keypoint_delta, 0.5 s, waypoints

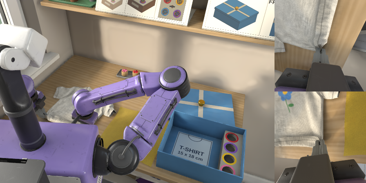R -217 802 724, -14 95 28, 92 23 -31, 3. L -433 815 808, 11 98 18, -36 21 -91, 4. Base. Camera 841, 1 64 77, 100 -1 0

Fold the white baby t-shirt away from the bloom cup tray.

R500500500487497504513503496 L500500500495503487505497513 B500500499
